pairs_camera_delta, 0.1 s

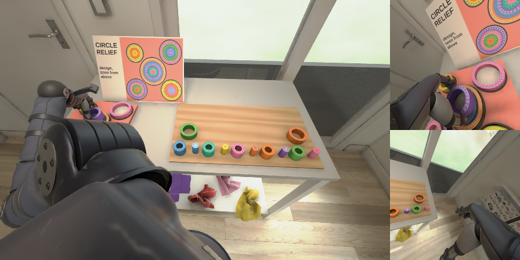R 405 49 295, 0 62 79, 75 -52 40, 96, tips 15 -12 123, 21 106 124, 4 106 125, -13 107 122, -28 104 102. L -441 -72 725, 1 62 79, 34 74 -58, 67, tips 16 -6 125, 24 -89 126, 6 -89 125, -10 -43 56, -22 -42 51. Base. Head 49 52. Camera 610, 0 -62 -79

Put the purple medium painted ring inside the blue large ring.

R: position x=+0 y=+0 z=+0 | L: position x=-10 y=+2 z=+1 rotation rx=+0.0 ry=-0.9 rz=-0.2 grip=-15 thumb thumb_x=+1 thumb_y=-19 thumb_z=-1 index index_x=-1 index_y=+10 index_z=+0 middle middle_x=+0 middle_y=+10 middle_z=-1 ring ring_x=+0 ring_y=+1 ring_z=+0 little little_x=+0 little_y=+0 little_z=+0 | base forward=+0 left=+0 turn_left=+0.0
